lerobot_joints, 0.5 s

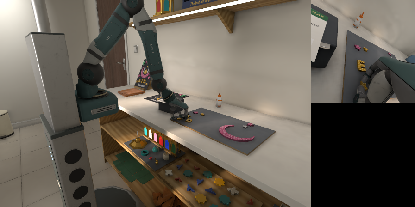R joints 33 30 138 -25 4, 426 -219 6, 2 4 -100, 80 -60 0, 4, tips 17 30 106, 19 55 108, 6 43 71. Torso joints 615. Base. Camera -206 -765 379, 61 72 -32, 76 -65 -2
{"j1.pos": 33.3, "j2.pos": 30.2, "j3.pos": 138.0, "j4.pos": -25.1, "j5.pos": 4.2, "grip.pos": 4, "thumb_x.pos": 17.5, "thumb_y.pos": 29.8, "thumb_z.pos": 106.4, "index_x.pos": 18.7, "index_y.pos": 54.5, "index_z.pos": 107.9, "middle_x.pos": 6.5, "middle_y.pos": 43.2, "middle_z.pos": 70.8, "t1.pos": 614.9, "forward.pos": 0.0, "left.pos": 0.0, "turn_left.pos": 0.0}

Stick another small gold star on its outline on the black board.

{"j1.pos": 32.6, "j2.pos": 23.9, "j3.pos": 139.1, "j4.pos": -20.0, "j5.pos": 4.3, "grip.pos": 0, "thumb_x.pos": 17.3, "thumb_y.pos": 31.7, "thumb_z.pos": 105.2, "index_x.pos": 19.4, "index_y.pos": 50.1, "index_z.pos": 105.6, "middle_x.pos": 6.5, "middle_y.pos": 43.3, "middle_z.pos": 65.3, "t1.pos": 615.0, "forward.pos": 0.0, "left.pos": 0.0, "turn_left.pos": 0.0}
